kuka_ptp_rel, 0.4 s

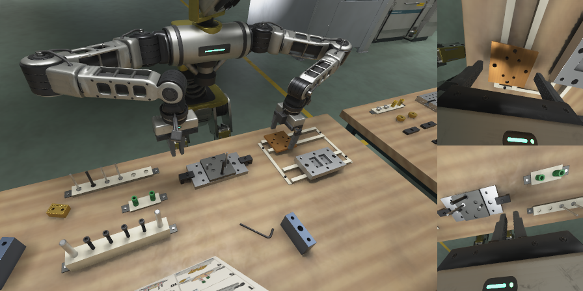R joints 101 60 -95 124 -83 90 -115, 359 -219 141, 1 0 -100, -1 -100 0, 14. L joints 87 59 -100 128 81 -82 -22, 338 206 49, 0 0 -100, 100 -3 0, 110. Torso joints 410. Base. Camera 813 -338 627, -62 35 -70, 42 90 8

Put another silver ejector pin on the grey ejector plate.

R: PTP_REL {A1 -0.30, A2 21.36, A3 1.83, A4 3.71, A5 -1.11, A6 4.16, A7 -16.75}
